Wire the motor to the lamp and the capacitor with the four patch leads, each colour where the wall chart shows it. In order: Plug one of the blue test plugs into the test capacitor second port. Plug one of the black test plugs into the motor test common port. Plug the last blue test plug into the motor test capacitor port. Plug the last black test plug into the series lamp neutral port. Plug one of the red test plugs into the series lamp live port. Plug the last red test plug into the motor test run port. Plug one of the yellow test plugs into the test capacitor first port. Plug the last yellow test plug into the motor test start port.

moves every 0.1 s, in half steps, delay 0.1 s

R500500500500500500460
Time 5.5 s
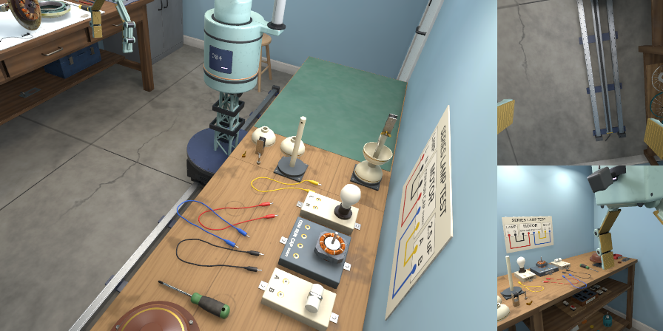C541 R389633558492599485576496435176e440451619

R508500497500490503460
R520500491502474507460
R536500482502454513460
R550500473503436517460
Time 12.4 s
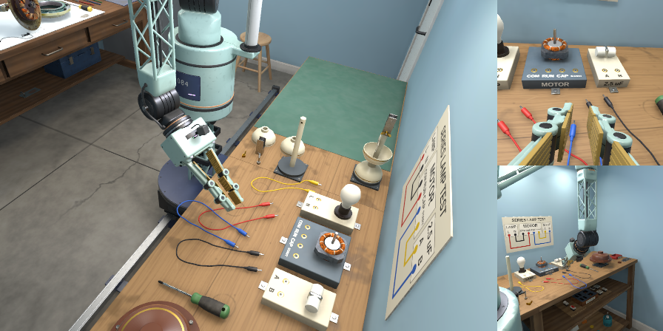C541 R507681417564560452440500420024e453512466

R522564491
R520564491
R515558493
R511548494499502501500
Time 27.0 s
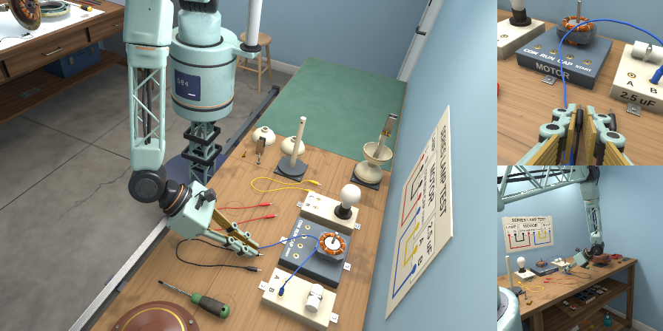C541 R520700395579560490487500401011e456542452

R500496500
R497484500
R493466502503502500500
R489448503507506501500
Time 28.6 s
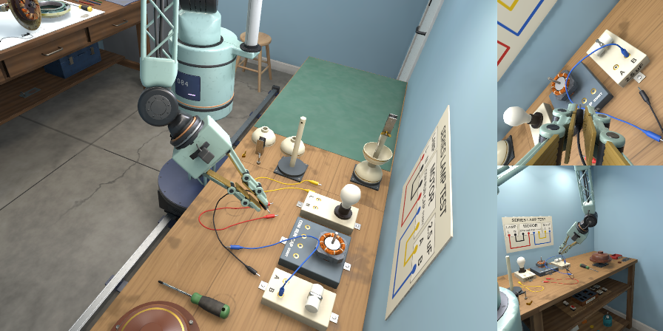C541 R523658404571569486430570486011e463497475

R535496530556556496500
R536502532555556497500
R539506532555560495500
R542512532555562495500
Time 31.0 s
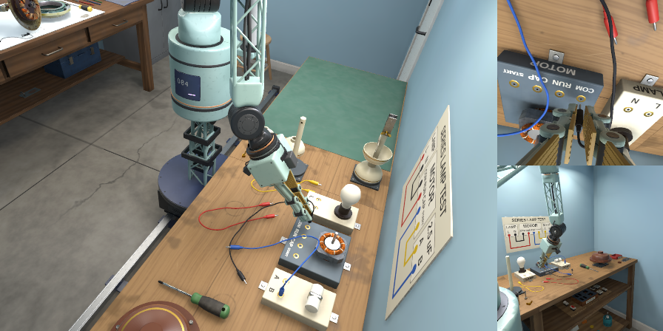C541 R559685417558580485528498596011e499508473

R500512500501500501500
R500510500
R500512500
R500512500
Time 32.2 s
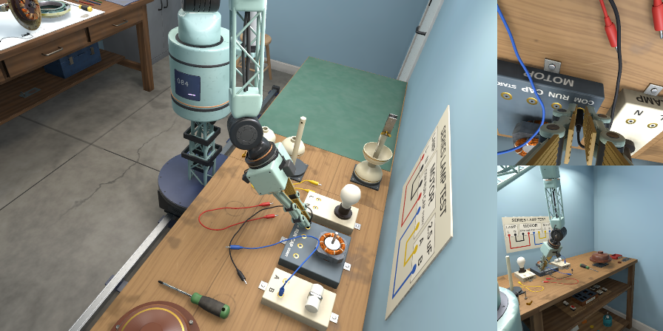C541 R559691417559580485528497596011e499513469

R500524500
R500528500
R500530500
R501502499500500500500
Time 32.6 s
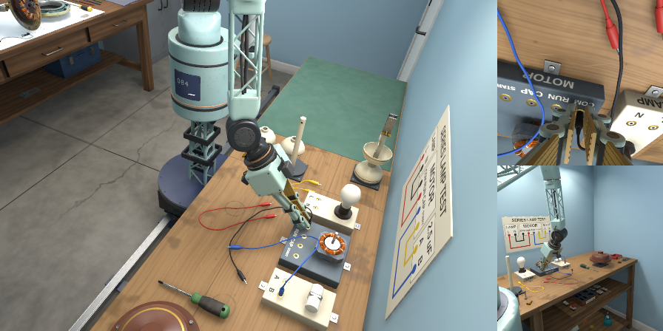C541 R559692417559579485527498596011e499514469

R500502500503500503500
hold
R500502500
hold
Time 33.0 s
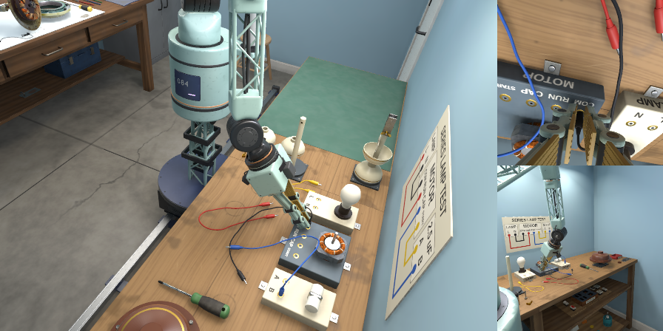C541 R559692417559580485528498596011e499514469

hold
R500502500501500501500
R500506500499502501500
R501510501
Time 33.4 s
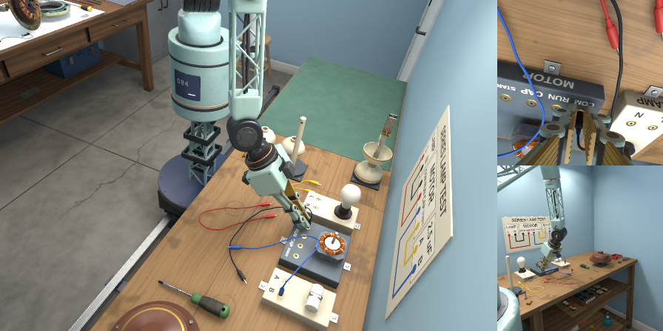C541 R559692417558580485528497596011e499514469

hold
hold
R500504500501500501513
R499500501
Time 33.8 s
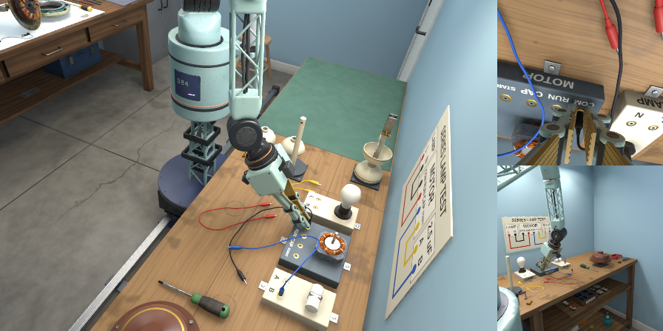C541 R559692417558580486528497596011e499514469

R499498501
R496500502
hold
R496500502
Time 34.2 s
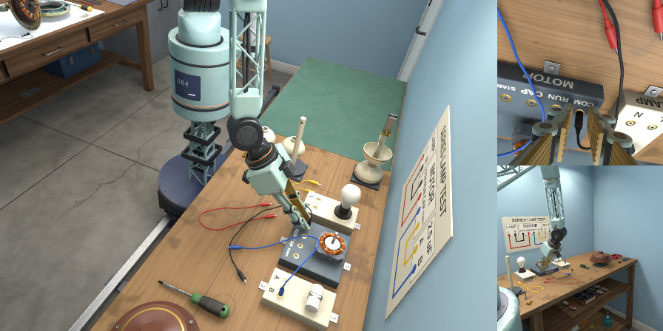C541 R559692417558580486528497596024e499513469

R493496502
R486488503499498501500
R476470505494488500500
R468454505492476500500
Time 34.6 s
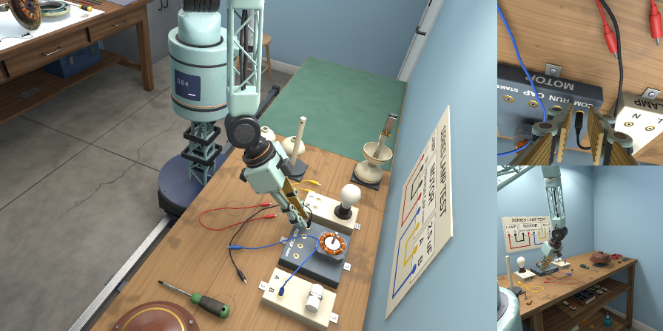C541 R556689418558580486524499597024e497510470

R462450502484458499500
R460456498477442500500
R463464492475428501500
R467470488472420501500
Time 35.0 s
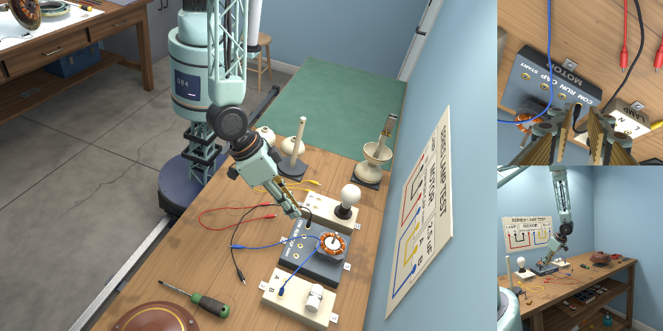C541 R548679418561579497484516598024e487506471

R470480485472418503500
R473484485472418506500
R476486482472420509500
R477490481473418510500
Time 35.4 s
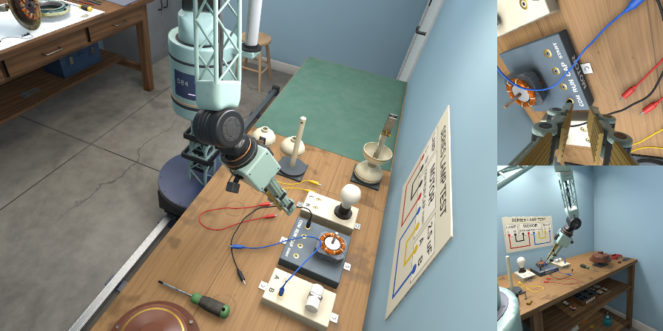C541 R541675414554583515431532565024e485509469

R476492482476418513500
R477494481478418517500
R480494481481418520500
R478496479484418523500
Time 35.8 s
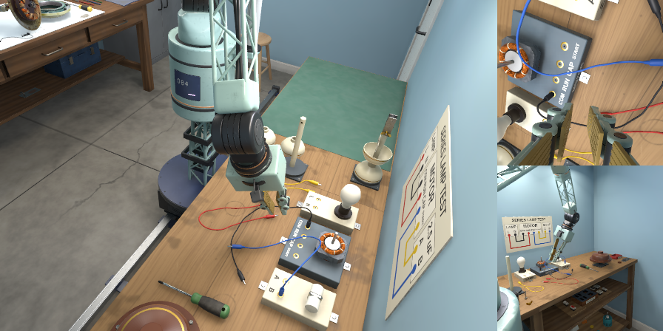C541 R536673410531591528405530507024e493512468

R478500479488418527500
R478502479489416531500
R480504481494418535500
R478504482497420538500
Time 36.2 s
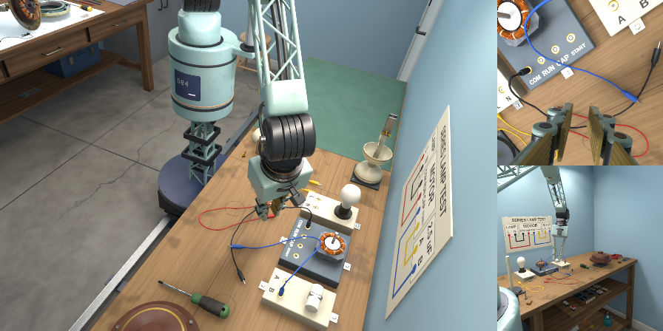C541 R530673406494596529416511448024e507518469

R478510482502420541500
R480514481507422545500
R480522481508424549500
R478528485511428549500
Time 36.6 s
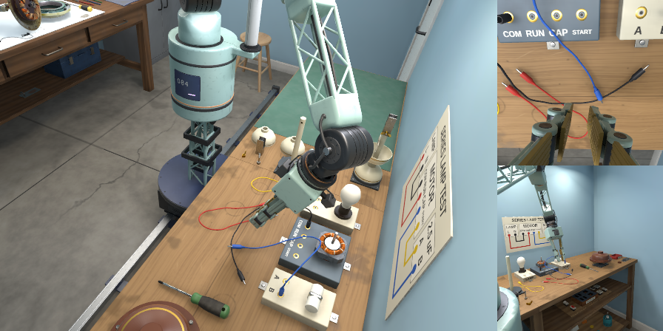C541 R525675401453587518458496410024e526529470

R481532488512436548500
R484536490512448542500
R490536496509462534500
R492532500508472524500
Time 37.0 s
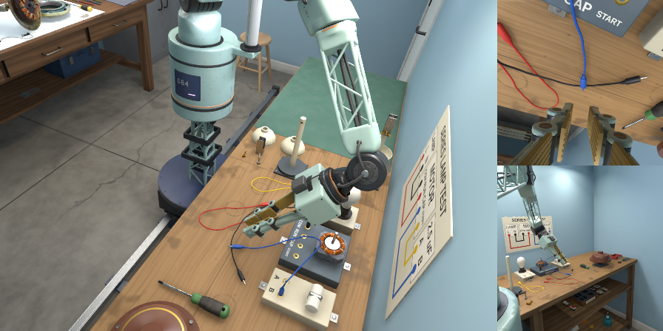C541 R521682399429570504493499400024e537540471

R496520502503484514500
hold
hold
R501500501500500500500
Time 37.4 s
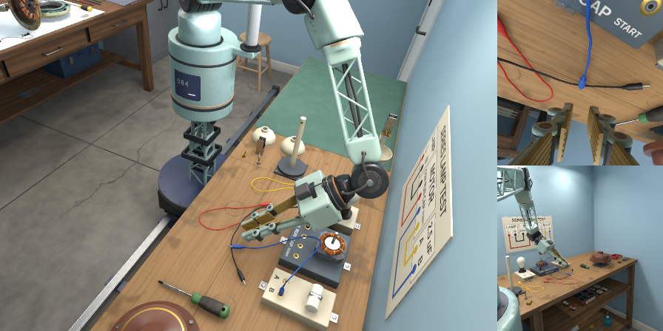C541 R520685399423564498503501400024e543547472

R500502500
R497508500
R493518502500502500500
R490528502500504500500
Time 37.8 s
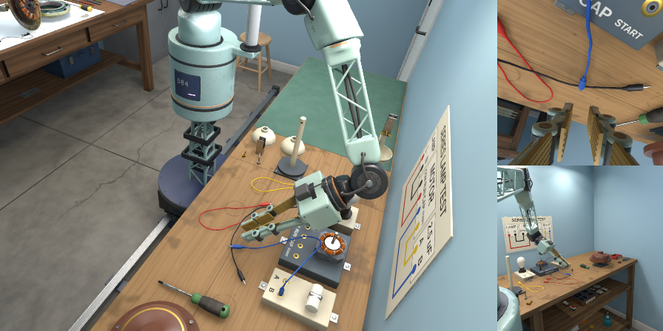C541 R520687399423564499502501400024e543549471

R490534502
R490538502499502499500
R490540502499502499500
R490536502
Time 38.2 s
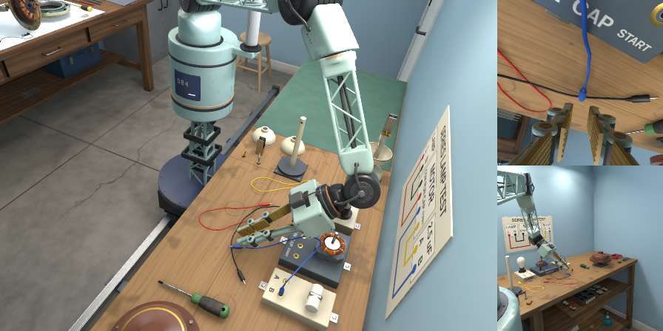C541 R517695399423564500500500400024e542555469

R494530500500502500500
R497522500
R497518500
R497508500
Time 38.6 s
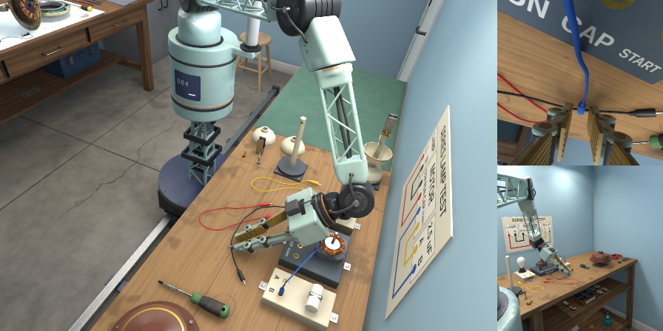C541 R516700400423563502499501400024e542560468

hold
hold
hold
R500500500499500499476
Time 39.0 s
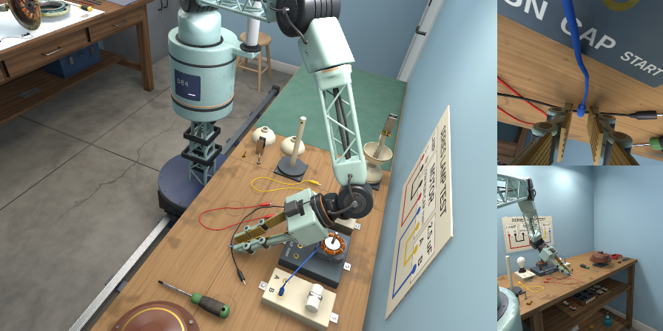C541 R516700399423564501499500400024e542559468

hold
hold
hold
hold
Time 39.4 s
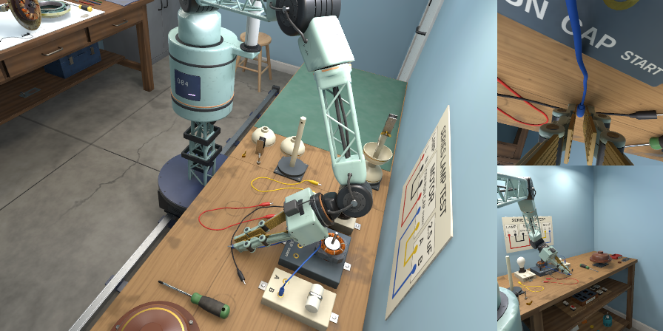C541 R516700399423564501499500400011e542559468

hold
R500494500501500499500
R500480500503500497500
R501462501504504490500
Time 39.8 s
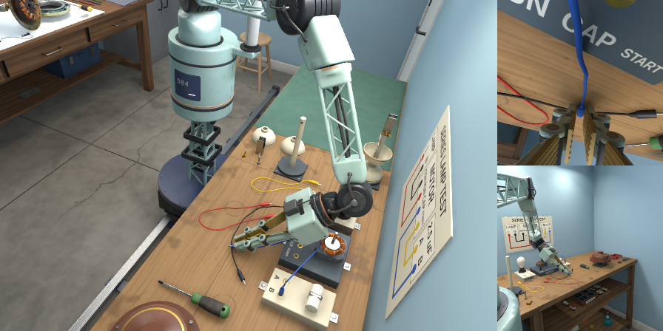C541 R516699399424565501499501400011e541557468

R506448503507508481500
R507438504511512469500
R513430507517516453500
R520430508521518437500
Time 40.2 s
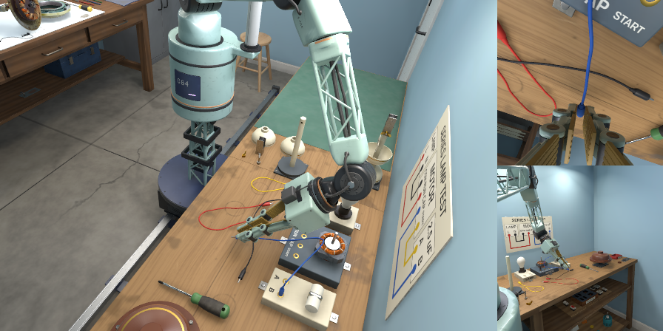C541 R518686400439578510494508401011e532539469

R526436508521518429500
R527446506517518425500
R528454505511518425500
R528460505507518426500
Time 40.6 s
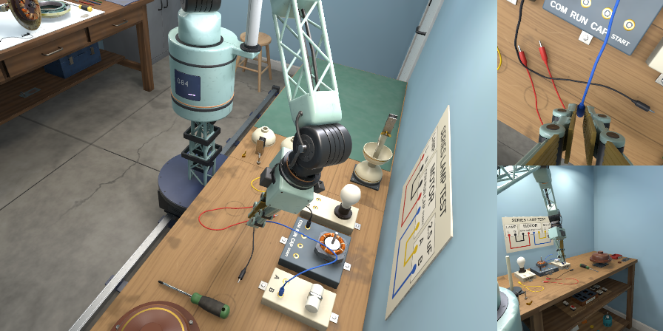C541 R524674402485596524491523403011e508518469

R530466506503518431500
R528470505497518434500
R528474505493520441500
R530474504490522446500
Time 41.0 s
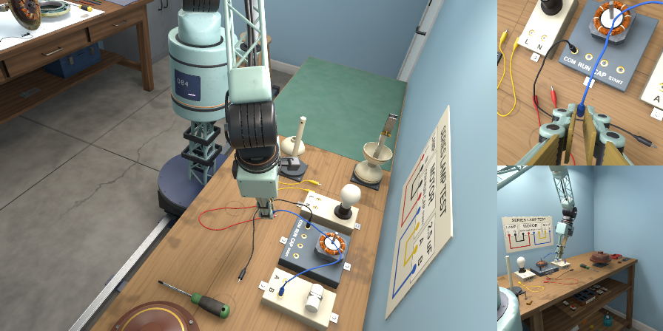C541 R531667404531593521490525404011e489508470

R531478502486524454500
R528480502484526459500
R528484502482526469500
R530484501481524479500
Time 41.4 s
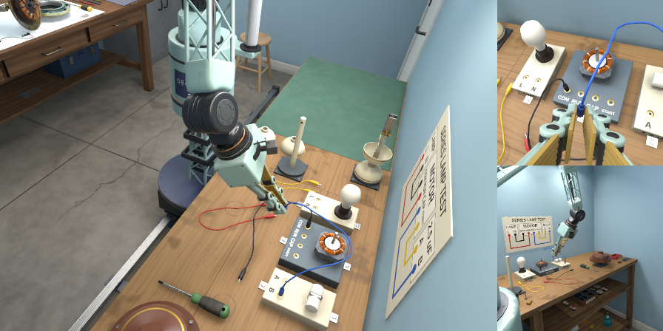C541 R538663404558581502478518404011e480500474

R535490498480522486500
R538498495479522493500
R538528489483520500500
R541562486487516505500
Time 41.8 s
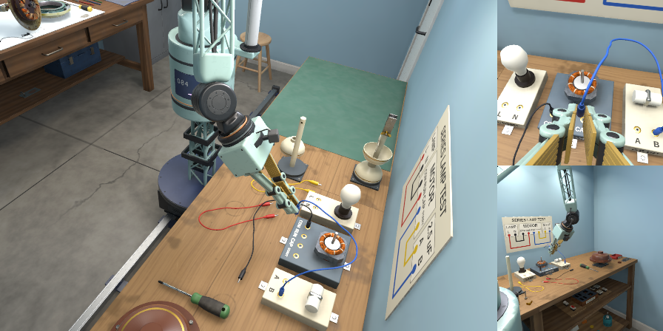C541 R546664403562576481464506407011e484497477

R536582485490510504500
R527582490
R514568494496504502500
R510552496
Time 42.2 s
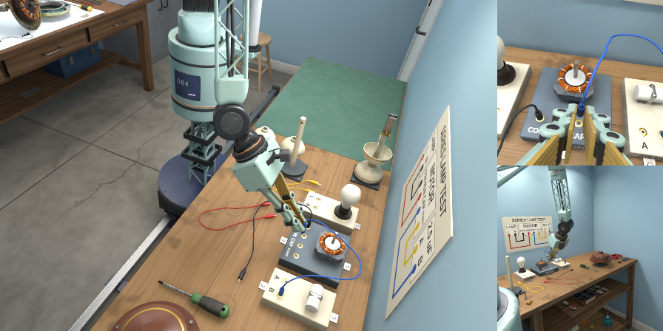C541 R551680401559577475460501409011e492508471

R506528500
hold
hold
R500500500
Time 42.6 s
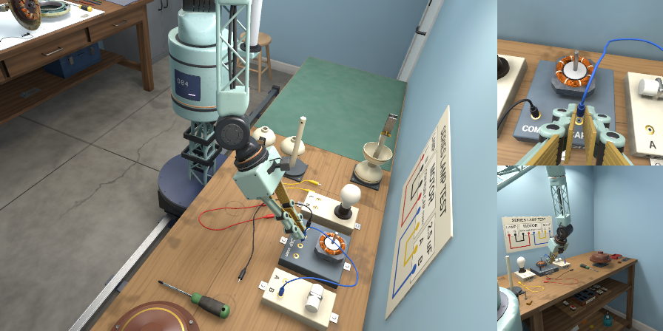C541 R552684401558577474459500409011e493511469

hold
hold
hold
hold
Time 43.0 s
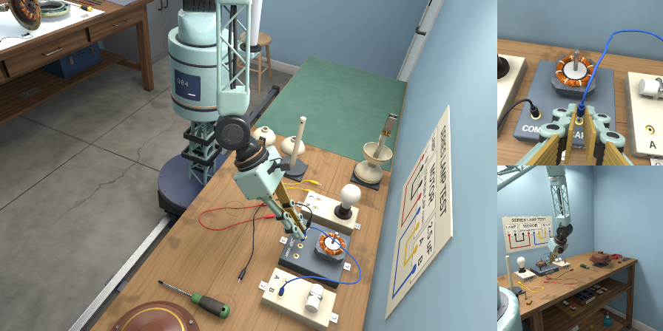C541 R552684401558577474459500409011e493511469

hold
hold
hold
R501504499
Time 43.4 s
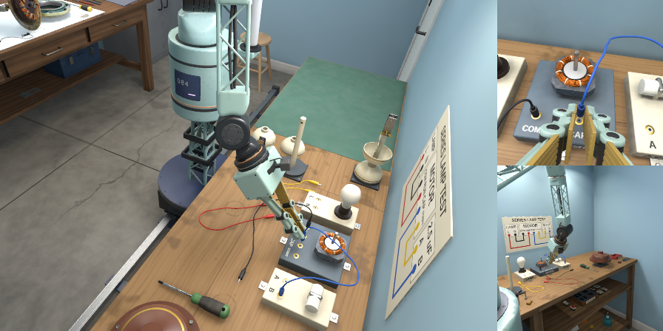C541 R552684401558577474459500409011e493511469

R500508497503500500500
R500512497504500501500
R499510499504500501500
R501510499
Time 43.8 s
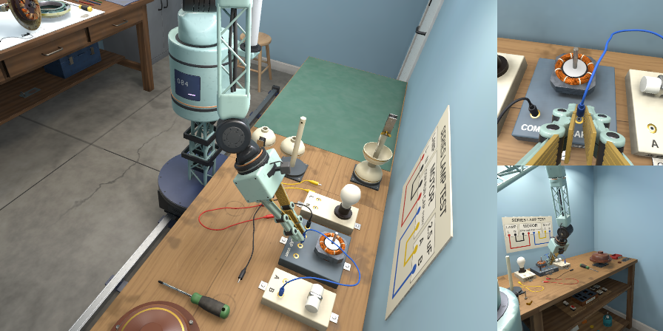C541 R552686400558578476459503409011e493513468

R500512500501500501500
R500512500
R500512500
R500512500
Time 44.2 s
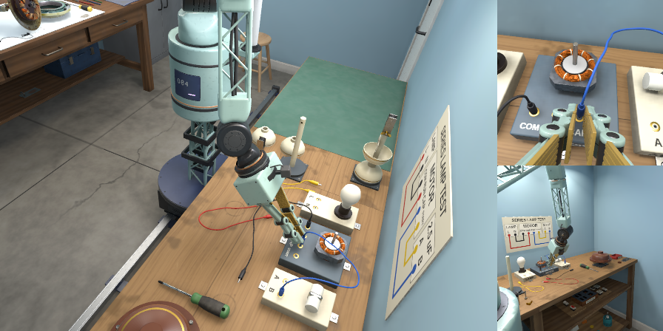C541 R552689400558578477459503409011e493515467

R500512500
R500514500
R500514500
R500516500
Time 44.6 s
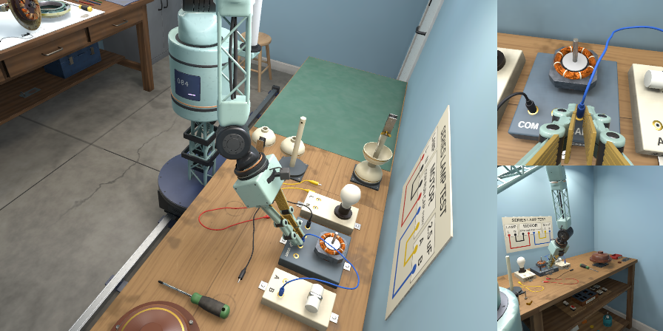C541 R552690400558578476459503409011e493516466

R500520500
R500522500
R501526501
R501524501
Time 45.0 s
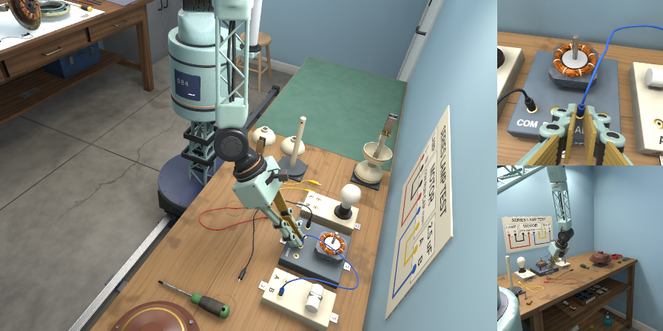C541 R552692400559577476459503409011e493518465

R503528500
R503532500
R501502499500500500500
R501502499503500503500
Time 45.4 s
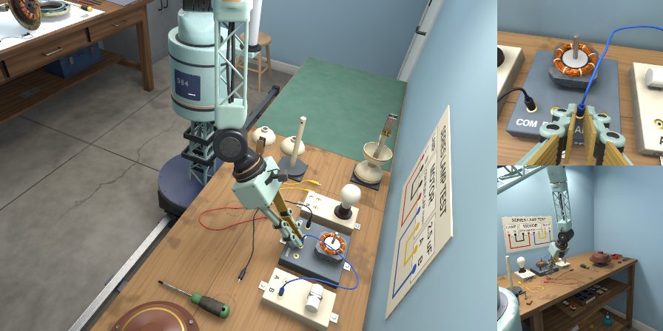C541 R552692400559576475459502409011e493518465

R501502499503500503500
hold
hold
hold
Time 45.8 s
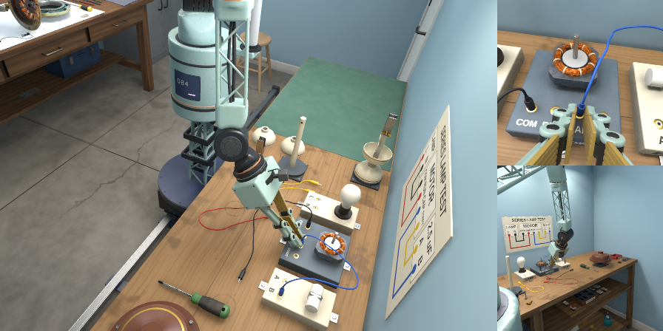C541 R552692400559577475459502409011e493518465

R503506500504500504500
R501510501
R501512501
hold
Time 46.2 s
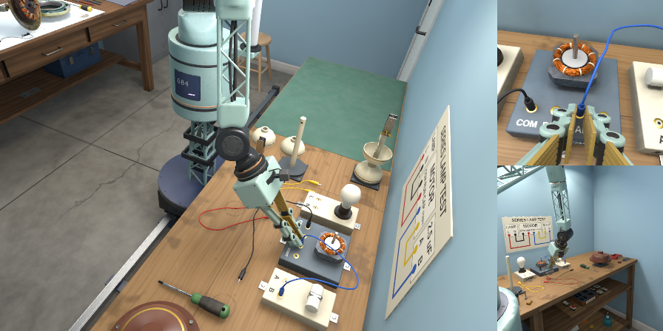C541 R552692400558578475458501409011e494517466

hold
R500506500499500501513
R500500500
R499500501
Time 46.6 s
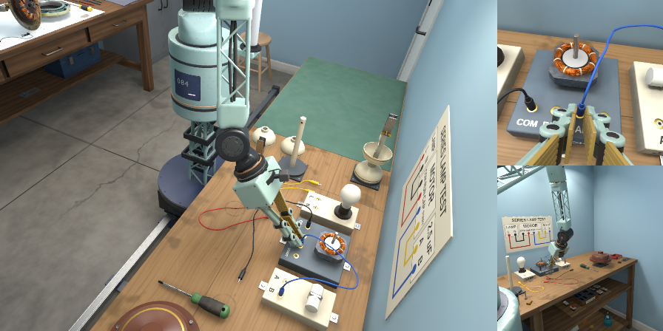C541 R552692400558578476459502409011e494517466

hold
R497500500
R494500500
R492496503
